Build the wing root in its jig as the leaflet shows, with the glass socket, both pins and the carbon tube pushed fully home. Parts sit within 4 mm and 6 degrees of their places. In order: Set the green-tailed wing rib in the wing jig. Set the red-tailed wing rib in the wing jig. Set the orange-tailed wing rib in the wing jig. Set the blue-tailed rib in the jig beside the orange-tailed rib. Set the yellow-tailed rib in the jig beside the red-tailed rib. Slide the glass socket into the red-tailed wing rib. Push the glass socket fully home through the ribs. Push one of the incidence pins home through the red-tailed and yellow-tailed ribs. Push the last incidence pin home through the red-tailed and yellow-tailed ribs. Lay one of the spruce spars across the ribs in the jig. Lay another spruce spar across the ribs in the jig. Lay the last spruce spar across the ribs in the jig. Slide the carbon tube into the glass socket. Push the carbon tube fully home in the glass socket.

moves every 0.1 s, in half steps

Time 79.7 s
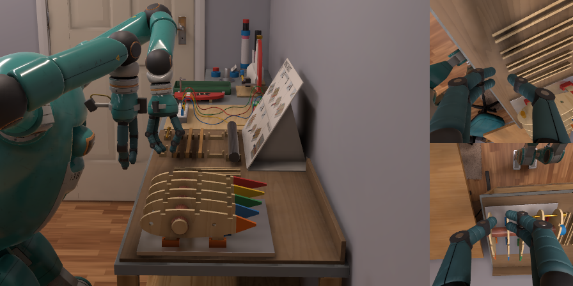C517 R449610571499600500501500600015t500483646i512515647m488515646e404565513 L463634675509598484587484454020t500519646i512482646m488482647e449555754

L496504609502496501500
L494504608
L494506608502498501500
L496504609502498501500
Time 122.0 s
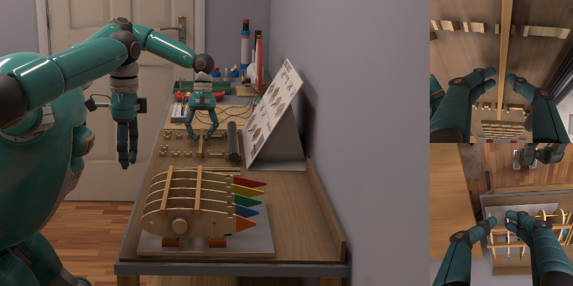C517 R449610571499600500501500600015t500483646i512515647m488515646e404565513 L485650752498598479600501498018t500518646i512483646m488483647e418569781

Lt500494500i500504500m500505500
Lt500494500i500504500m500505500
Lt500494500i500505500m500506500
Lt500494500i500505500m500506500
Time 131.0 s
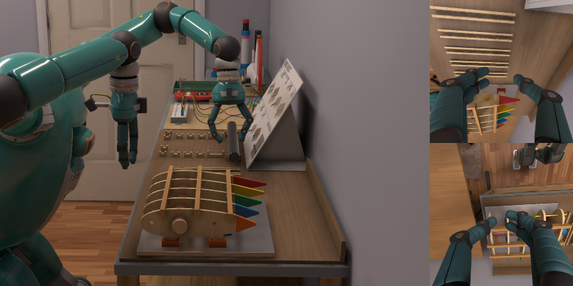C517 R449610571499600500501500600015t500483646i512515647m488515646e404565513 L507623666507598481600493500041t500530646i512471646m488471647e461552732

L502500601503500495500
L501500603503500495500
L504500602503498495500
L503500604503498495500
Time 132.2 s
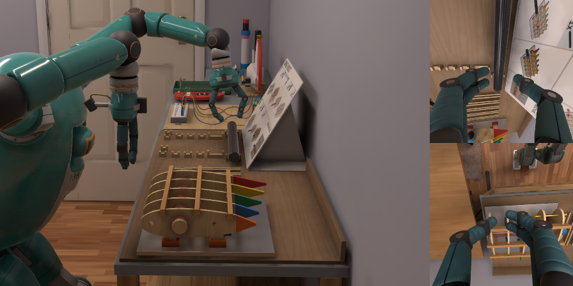C517 R449610571499600500501500600015t500483646i512515647m488515646e404565513 L508626732518597486598482501041t500530646i512471646m488471647e432560771

L504528589e472514521
L503532586e479516518
L501536582e482516516
L501536573
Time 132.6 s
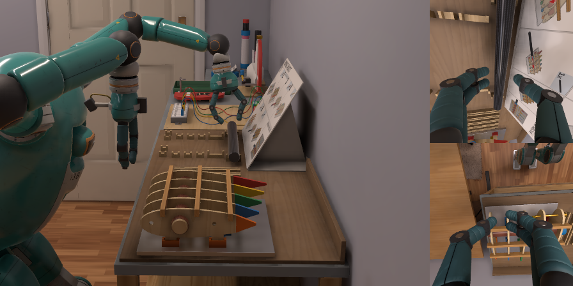C517 R449610571499600500501500600015t500483646i512515647m488515646e404565513 L508633749517597486598483501041t500530646i512471646m488471647e428564775

L502528556
L502520538
L501510519
hold
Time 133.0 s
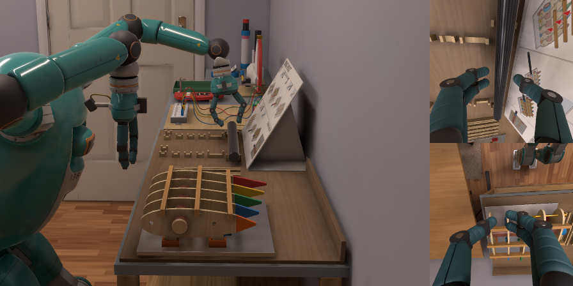C517 R449610571499600500501500600015t500483646i512515647m488515646e404565513 L508637758517597486598482501041t500530646i512471646m488471647e427566776

L500500500
hold
L500502500
L504514497
L506528497
L507532495500498500500
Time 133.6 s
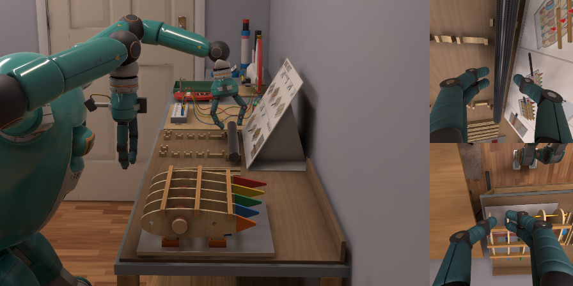C517 R449610571499600500501500600015t500483646i512515647m488515646e404565513 L509640757517598486598482501041t500530646i512471646m488471647e428566776

L506530497
L505526496
L505524496
L504522497
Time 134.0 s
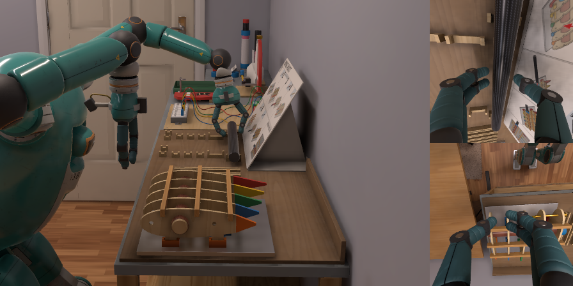C517 R449610571499600500501500600015t500483646i512515647m488515646e404565513 L510646756518598487598482501041t500530646i512471646m488471647e430568775

L504520497
L501512498
hold
hold
Lt500496500i500504500m500505500
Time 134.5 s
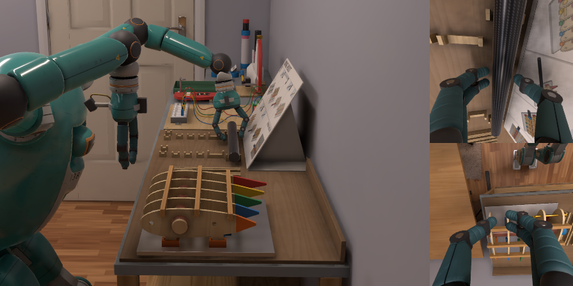C517 R449610571499600500501500600015t500483646i512515647m488515646e404565513 L511649756518598487598482501041t500530646i512471646m488471647e431568775

Lt500495500
Lt500495500i500504500m500505500
Lt500495500i500504500m500505500
Lt500495500i500504500m500505500
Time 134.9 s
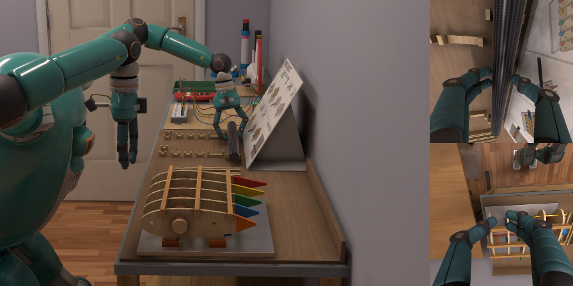C517 R449610571499600500501500600015t500483646i512515647m488515646e404565513 L511649756518597487598482501032t500525646i512476646m488476647e431568775

Lt500500499i500504501m500501500
Lt500499499i500499500m500502499
Lt500490497i500506498m500508497
Lt500480493i500512495m500515495
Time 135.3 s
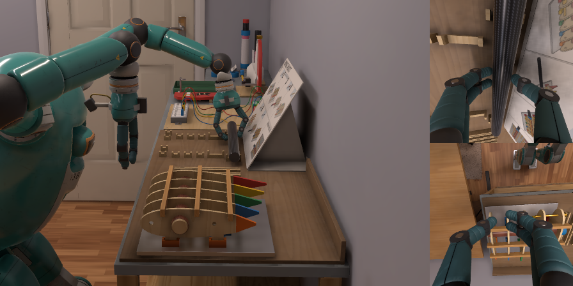C517 R449610571499600500501500600015t500483646i512515647m488515646e404565513 L511649756518597487598482501030t500524645i512478647m488477647e431568775

Lt500475490i500518494m500520493
L500496500
L497480501498502499500
L494462499496502500500
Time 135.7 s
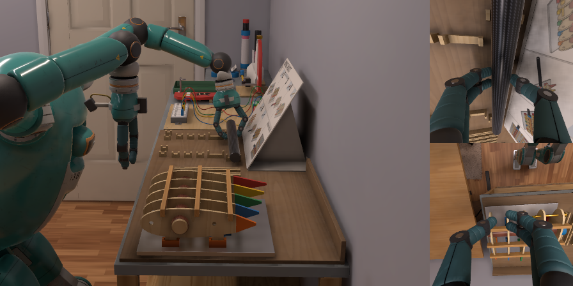C517 R449610571499600500501500600015t500483646i512515647m488515646e404565513 L511647756518597486598482501027t500522645i512478646m488478647e430568775

L486450492494502499500i500517494
L479448480494502499500
L470466459
L461486438
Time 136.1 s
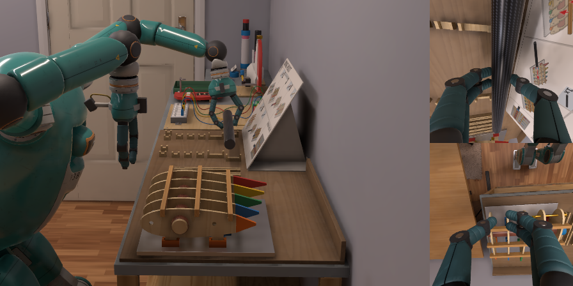C517 R449610571499600500501500600015t500483646i512515647m488515646e404565513 L506638751518597482598481500027t500522645i512478646m488478647e425566777

L451500426e479490505
L446500419
L445500413
L445502413
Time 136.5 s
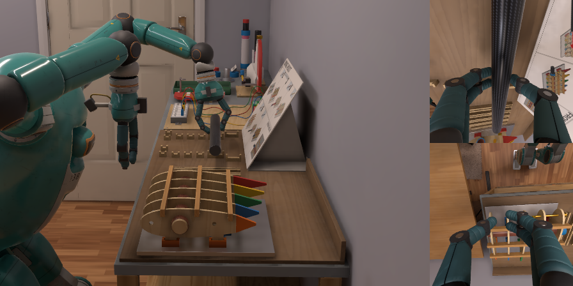C517 R449610571499600500501500600015t500483646i512515647m488515646e404565513 L495638733519597482598481501027t500522645i512478646m488478647e421565778

L446504416
L447502417
L453502418
L460502419
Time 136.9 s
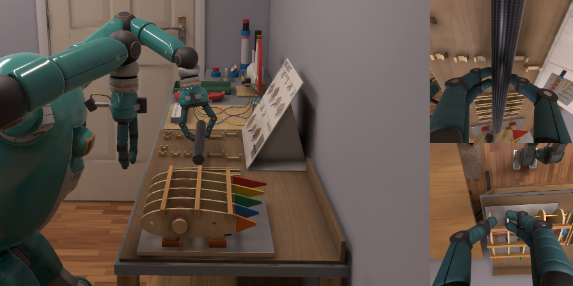C517 R449610571499600500501500600015t500483646i512515647m488515646e404565513 L484638715519597482598481500027t500522645i512478646m488478647e424564777

L469504424e539480474
L478504427e545476467
L485504426e553480461
L491506429e554484459
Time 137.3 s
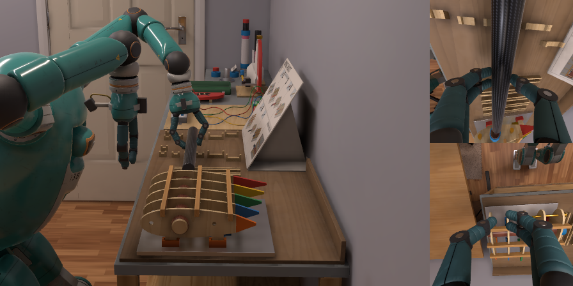C517 R449610571499600500501500600015t500483646i512515647m488515646e404565513 L479639698518597482598481500027t500522645i512478646m488478647e434559770

L495504443e543486462
L500502459e531492472
L501500478e517498486
Le505498496
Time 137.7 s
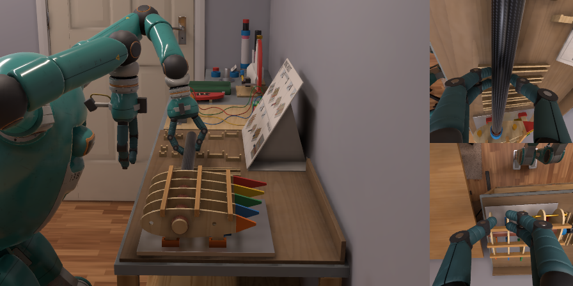C517 R449610571499600500501500600015t500483646i512515647m488515646e404565513 L478640689518597482598482500027t500522645i512478646m488478647e441557763

hold
hold
L500500500
L500500496
L500502491
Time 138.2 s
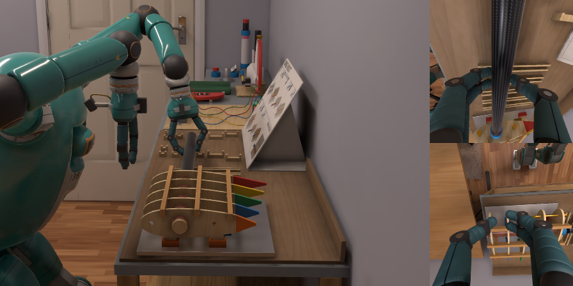C517 R449610571499600500501500600015t500483646i512515647m488515646e404565513 L479640688518597482598482501027t500522645i512478646m488478647e442557763

L499502488
L499500488
L501500489
L501500489
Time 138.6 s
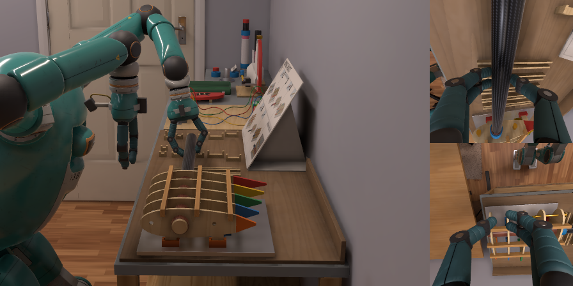C517 R449610571499600500501500600015t500483646i512515647m488515646e404565513 L479640686518597482598482501027t500522645i512478646m488478647e444557761

L499500488499502502500
L499500488
L499500488
L499498488
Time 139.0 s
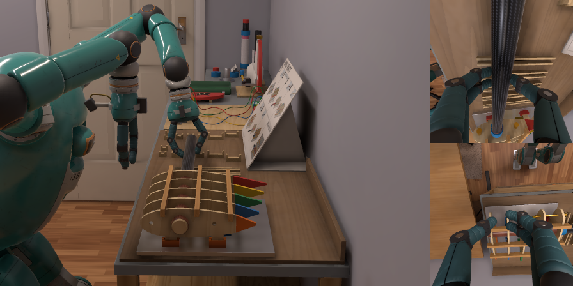C517 R449610571499600500501500600015t500483646i512515647m488515646e404565513 L479640683517597481598482500027t500522645i512478646m488478647e445557759

L500498491
hold
Lt500478491i500518493
hold
hold
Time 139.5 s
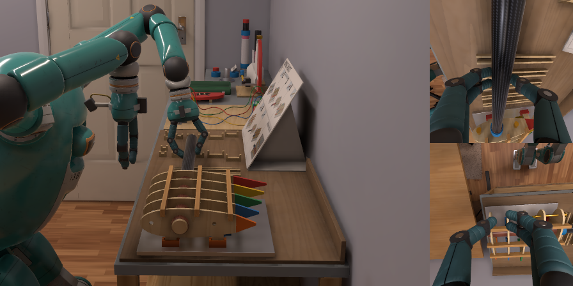C517 R449610571499600500501500600015t500483646i512515647m488515646e404565513 L479640682517597481598482500027t500522645i512479646m488478647e446556758

L499500490
L499500477
L499500463e523488467
L501500455
